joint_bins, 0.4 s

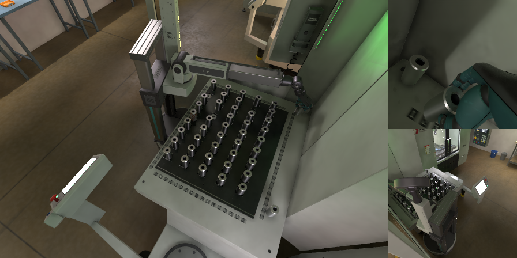R joints 5 92 327 -8 -55 14, 968 -93 113, 1 -1 -100, 96 -28 1, 41, tips 15 17 122, 24 73 123, 7 72 123, -8 29 66, -17 31 57. Torso joints 623. Base. Camera 407 -1180 1216, -12 55 -83, 98 22 0

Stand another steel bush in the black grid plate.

131 142 83 134 115 117 72 128 128 128 128 128 128 128 128 128 128 128 126 128 128 128 128 128 128 128
